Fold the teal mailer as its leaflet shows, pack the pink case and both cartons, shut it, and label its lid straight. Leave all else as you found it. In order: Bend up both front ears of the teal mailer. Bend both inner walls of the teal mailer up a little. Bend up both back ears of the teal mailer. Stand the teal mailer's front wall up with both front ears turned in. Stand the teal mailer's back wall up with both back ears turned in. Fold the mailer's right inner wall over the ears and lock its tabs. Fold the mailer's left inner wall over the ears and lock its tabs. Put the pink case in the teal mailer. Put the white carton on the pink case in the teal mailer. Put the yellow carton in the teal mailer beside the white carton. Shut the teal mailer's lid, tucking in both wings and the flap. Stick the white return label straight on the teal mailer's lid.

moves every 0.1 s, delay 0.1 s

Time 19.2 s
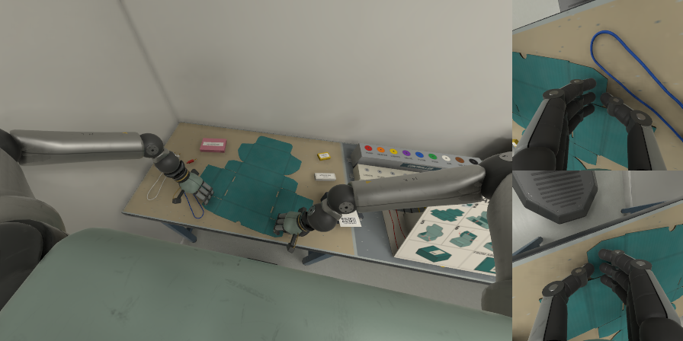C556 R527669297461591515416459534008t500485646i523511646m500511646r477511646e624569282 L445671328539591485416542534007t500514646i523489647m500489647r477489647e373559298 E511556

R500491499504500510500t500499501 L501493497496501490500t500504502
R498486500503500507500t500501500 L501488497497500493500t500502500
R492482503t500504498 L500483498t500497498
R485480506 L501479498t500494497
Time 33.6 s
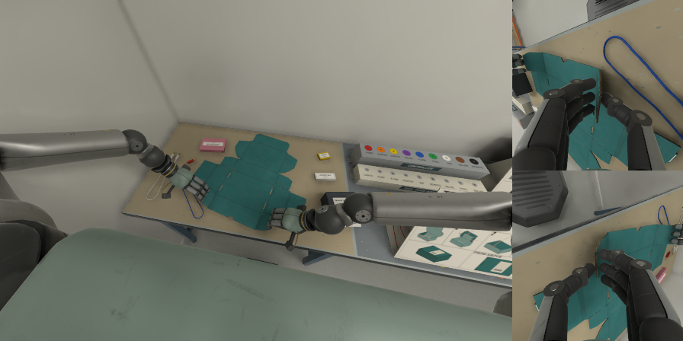C556 R517659301448583521424444531006t500487645i523511646m500511646r477511647e625571279 L445661328552582479424557531006t500513645i523489647m500489647r477489647e370557293 E511556

R476485509499500496500e470487536 L525485489
R475491510500500497500r500500499e470492531 L526491489500500502500
R475497510499500498500r500500499e470498526 L526496488500500502500
R476502509499500498500e470501523 L526501488501500502500
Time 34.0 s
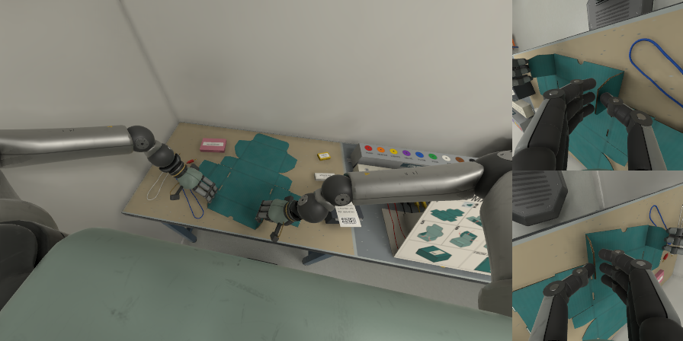C556 R506655305452585519421448532006t500487645i523511646m500511646r477511646e612567293 L456657323549585480421553532007t500513645i523489647m500489647r477489647e372556296 E511556

R477507508e471504519 L525507489501500502500
R478512508500500498500e472508516 L524511490
R481516506e477514510 L520515491501500501500
R485519505r500500501e483516505 L517518492
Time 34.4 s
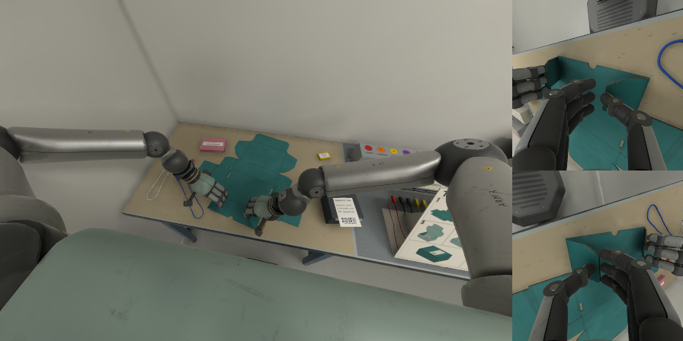C556 R496660309454587519420450533007t500487645i523512647m500512647r477512646e600571300 L466662319546587481420550533007t500513645i523489647m500489647r477489647e377559302 E511556

R491521502e489515502 L512520494
R496519500e492512500 L507518496
R498511500 L503511498
R500501499500500500500 L500501499
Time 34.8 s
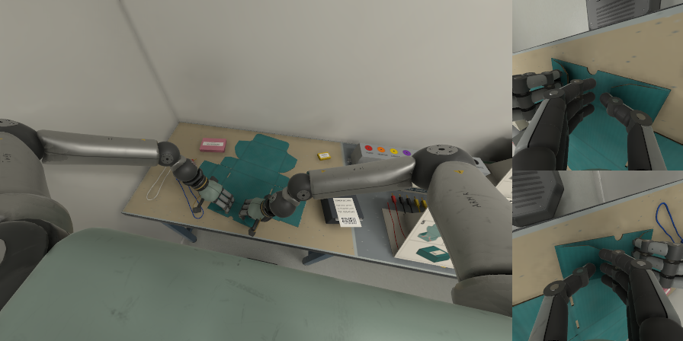C556 R493667310454587519419450533006t500488645i523511647m500511647r477512647e596575300 L469669318546587481420550533004t500511644i523489647m500489647r477489647e380563305 E511556

R505486497499500498500 L496487500501500503500
R509474496498500495500 L492474503502500505500
R515473494498500496500 L486472505502500504500t500502501
R521477491499500497500 L480477507501500503500t500502501
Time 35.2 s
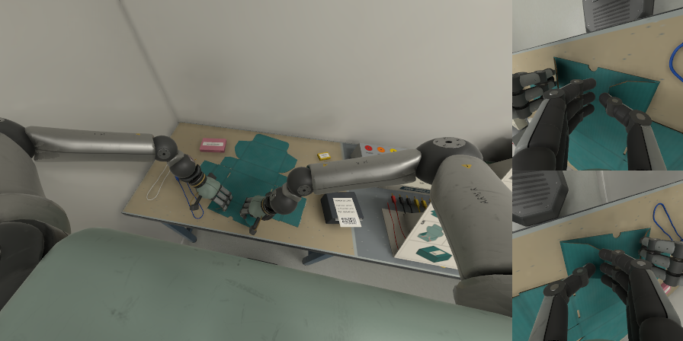C556 R497659309458589517417455534006t500488645i523511647m500511647r477511647e597569302 L465661319542589483418545534005t500511644i523489647m500489647r477489647e377558302 E511556

R525483489499500498500e518482494 L476483509501500503500
R527489488499500498500 L474490510501500503500t500502501
R529496488498500497500 L473496510501500503500
R531499490498500496500 L472499514501500504500e496494494
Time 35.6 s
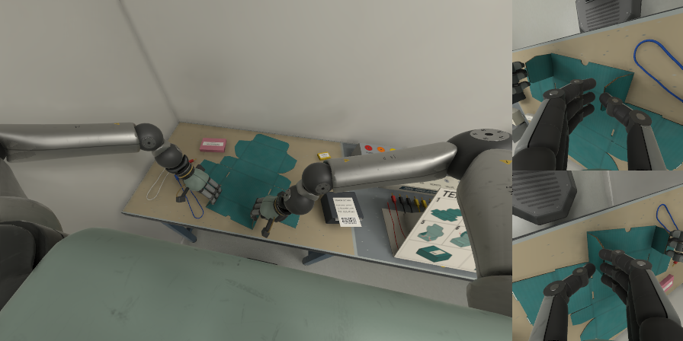C556 R508654304462591515416459534006t500488645i523511647m500511647r477511647e606562298 L454656324538591485416541534006t500513645i523489647m500489647r477489647e372555297 E511556

R539499498499500496500 L472499525501500504500e501494503
R548499506499500496500 L471499536502500504500t500500499e505494508
R552500509498500496500 L473498541502500504500
R551501510498500497500 L473500541501500504500
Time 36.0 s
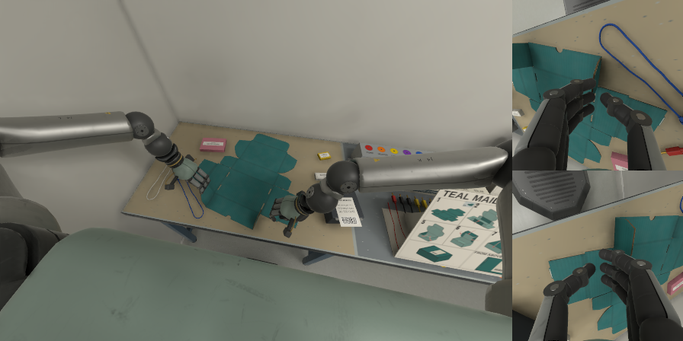C556 R528654306467594513413465535006t500488645i523511647m500511647r477511647e620558288 L441656338534593487414536535006t500513645i523489647m500489647r477489647e373552298 E511556

R549507509499499497500e526493472 L473507541501500504500
R546514509499499497500e519496477 L475514539502500503500
R542523509499500497500 L477524535502500503500
R536527508499500497500 L481527530502500503500
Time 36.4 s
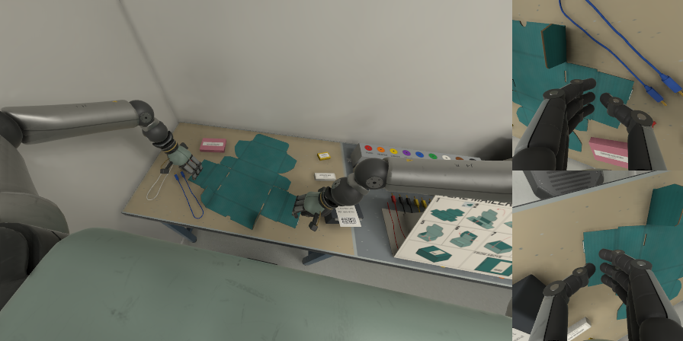C556 R548660310471595511412469535006t500488645i523511647m500511647r477511647e630556277 L429662356529595488412532536006t500513644i523489647m500489647r477489647e380554307 E511556

R521518504499500498500 L490516517
R507505500
L500499498
hold
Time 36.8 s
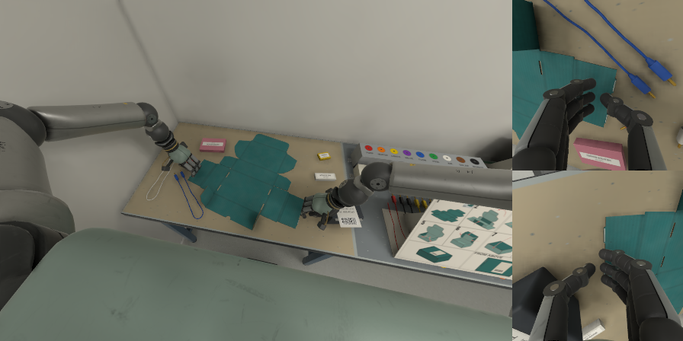C556 R553665311473596510411471536006t500488645i523511647m500511647r477511647e631558274 L426667360528595489412530536006t500513644i523489647m500489647r477489647e383556309 E511556

hold
hold
R500500500 L501499500500500501500
R500500500 L501499499
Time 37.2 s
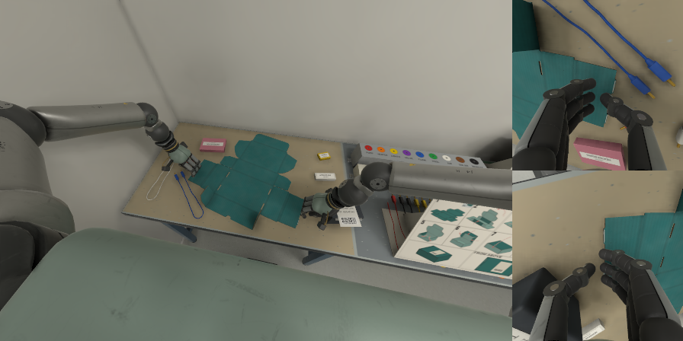C556 R553665312473596510411471536006t500488645i523511647m500511647r477511647e631558275 L426667360527596489411530536006t500513644i523489647m500489647r477489647e383556310 E511556

L501499499
hold
hold
R490502500500503500500 L498501511500502500500
R482505500500506500500 L495503521500505500500
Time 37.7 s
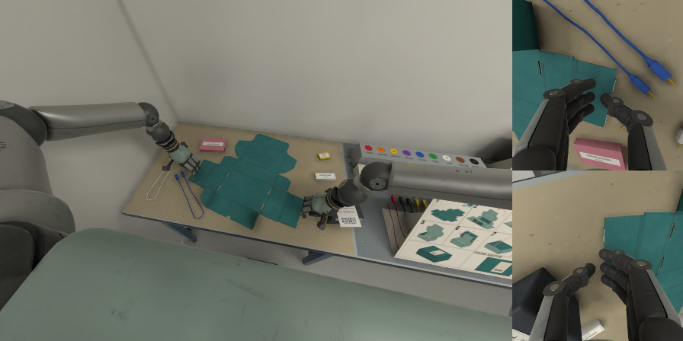C556 R551665312473596511412471537006t500488645i523511647m500511647r477511647e629559277 L426667363527596489412529537006t500513644i523489647m500489647r477489647e385556312 E511556

R486508500500505500500 L496506519500505500500
R494509500 L498509511
R498508499 L500509503501501500500
R499507498501500500500 L501508498
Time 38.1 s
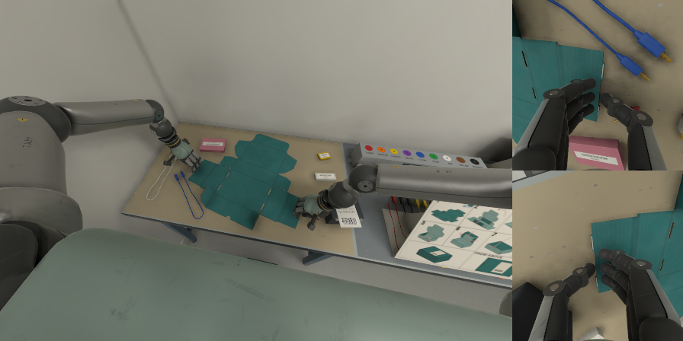C556 R547669312474596512414471541006t500488645i523511647m500511647r477511647e627562279 L425671368527595487414530541006t500513644i523489647m500489647r477489647e391559316 E511556

R497505499 L503504497
R495502502 L507503495t500501501
R493502503 L509503495
R492502503500500501500e494501507 L508503495499500499500t500502502
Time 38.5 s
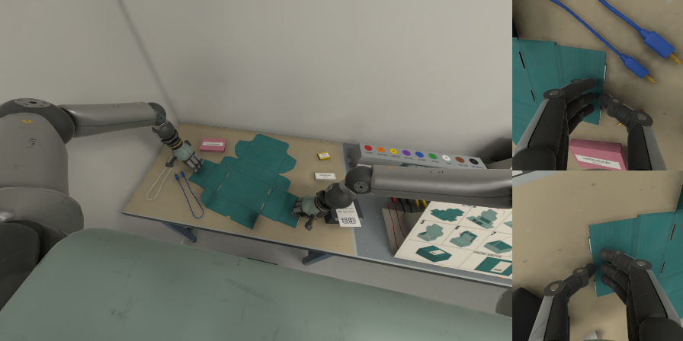C556 R545670313474596513414471541005t500489644i523511647m500511647r477511647e625564282 L427672368526596488414529541005t500511643i523489647m500489647r477489647e391559317 E511556

R495501502503500507500t500498501e508503490 L506502496496500493500
R497500501506500514500e520508472 L504501496493500487500t500502502
R499499500507500515500 L503499496492501485500t500501502
R500496499507500514500 L503497497493501486500
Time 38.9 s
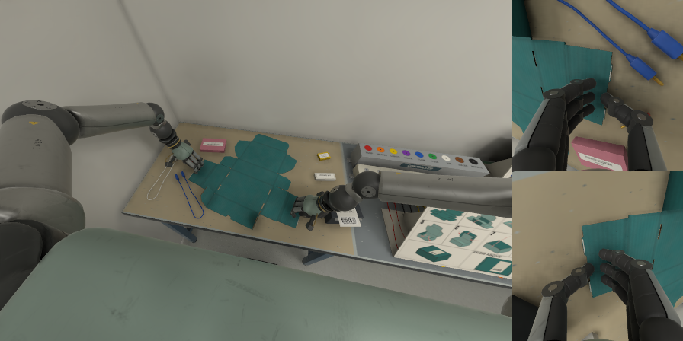C556 R545669314461590518419457539008t500485645i523511647m500511647r477511647e631565273 L427671368540590481419544539008t500515646i523489647m500489647r477489647e393562318 E511556

R501492498505500511500t500502500 L504493495495500490500
R501487497503500507500t500504499 L507489492497500493500t500497500
R500482497502500504500t500506499 L509483491t500495499
R498480497t500507498 L512481490t500493498
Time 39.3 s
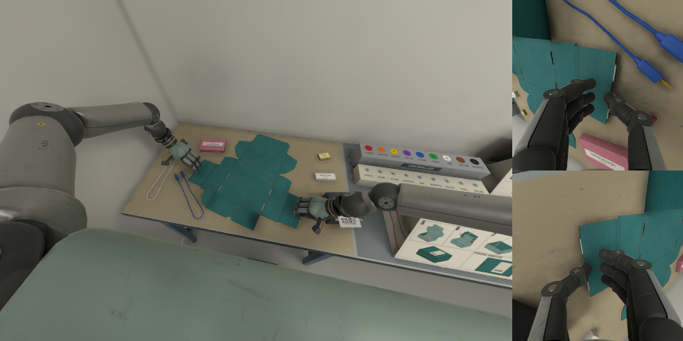C556 R546665312452585522424447537012t500482647i523511647m500511647r477511647e637565263 L429666365549584477424554536013t500519648i523489647m500489647r477489647e392561316 E511556

R495481499t500509497 L516481489t500490497
R492482501t500510497 L520482487t500489496
R489483503t500511496 L523484486t500487495e493491495
R487486503t500512496 L524488485t500486495
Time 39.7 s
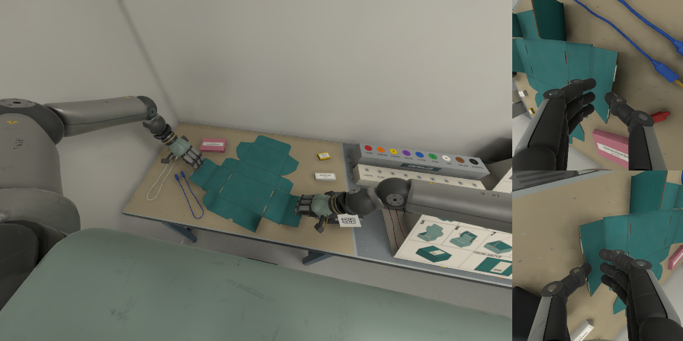C556 R545657312452585523423447537011t500483646i523511647m500511647r477511647e637561263 L434658363548585478423553536013t500519647i523489647m500489647r477489647e387556313 E511556

R486491504t500512496 L523494486t500486495
R488496504t500510497 L517500488t500489496
R499503498t500505498e501500500 L501507496t500497499
R511510493t500501500e505501490 L487512502t500502502
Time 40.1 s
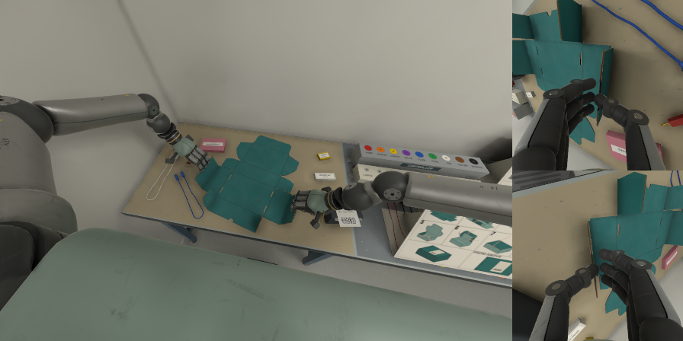C556 R541655313452584523424446536000t500495642i523511647m500511647r477511647e636560265 L439656360549584477424554536000t500502640i523489647m500488647r477489647e386556312 E511556

R516514490500500498500t500498501 L483516504501500502500t500506504
R516513492498500495500t500497502 L486516505502500506500t500510505
R514499505495500491500t500496502 L497504511504500510500t500512506
R512486520494500487500t500495502 L509489519506500513500t500511505
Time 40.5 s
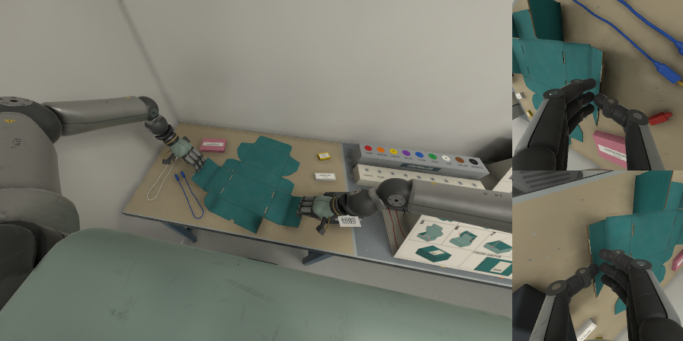C556 R549659312458589520420454538001t500492643i523511647m500511647r477511647e637560265 L434661364542588480420547538001t500508643i523489647m500488647r477489647e389556315 E511556

R509486535495500489500t500495502 L523486527505500511500
R503494546497500493500e475488539 L535493530503500507500t500503501
R499502548498500495500e471494539 L540501528502500504500
R495508544498500496500e470500536 L539508522502500504500t500499500
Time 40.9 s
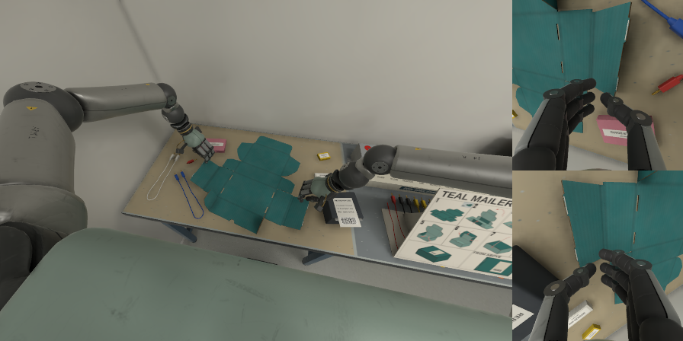C556 R550657329469594514415466541005t500488645i523511647m500511647r477511647e627555280 L446659377531594485415535540007t500513645i523489647m500489647r477489647e402555324 E511556

R490517532499500497500t500499500e471507531 L533517511502500504500
R488523520499500497500 L525523502502500503500
R489523511500500498500 L516523498
R493520505 L509520497
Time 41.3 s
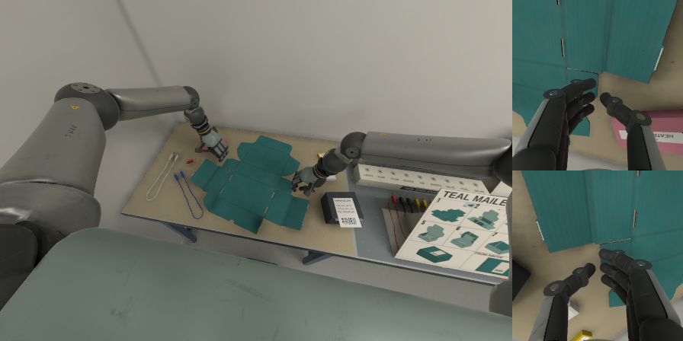C556 R546665340473596512414470541006t500487645i523511647m500511647r477511647e616558291 L458667380527595487414530541006t500513645i523489647m500489647r477489647e413560328 E511556

R497516501500500499500 L504516498
R499513499 L502512498
R500507499 L501506499
L501504498
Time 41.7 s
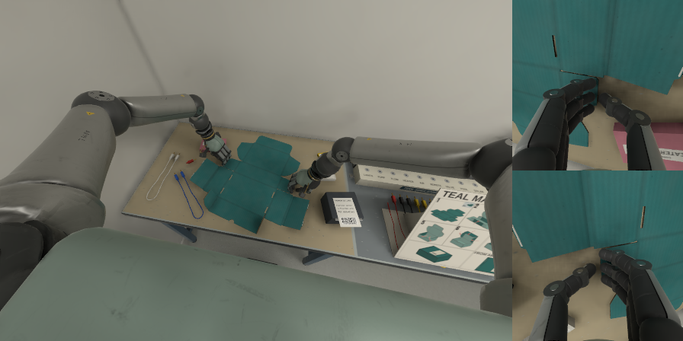C556 R545670341474596512414471541004t500489644i523511647m500511647r477511647e613562293 L459672381527595487414530541004t500510644i523489647m500489647r477489647e415563329 E511556

L501504498500500500500t500503501
Rt500497502 Lt500504501
hold
R496503501t500496502 L504503497t500506502
R493503503t500495502 L506502496
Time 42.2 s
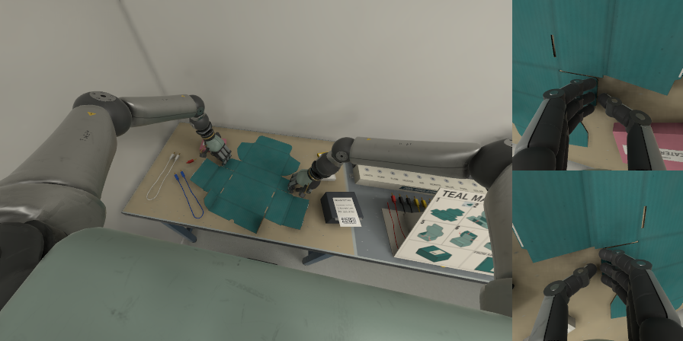C556 R545670342474596512414472541004t500490644i523511647m500511647r477511647e613562294 L459672381527596488414529541004t500510644i523489647m500489647r477489647e415563329 E511556

R492502503 L507502495t500506503
R492502503t500495503 L506502495
R492502503t500495503 L506502495t500505503
R492502502501500502500 L506503495499500499500t500505502
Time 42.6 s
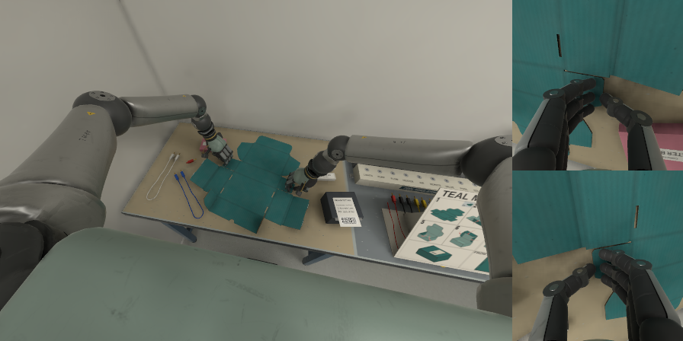C556 R542670344474596512414472541006t500488645i523511647m500511647r477511647e610562295 L461671380527596488414529541006t500513645i523489647m500489647r477489647e415563329 E511556

R495502500504500508500 L504502496496500493500
R497501499506500514500 L502500496493500487500
R498499499507500515500 L501498497493501485500
R498496499507500514500e520508479 L501495497493501486500t500500501
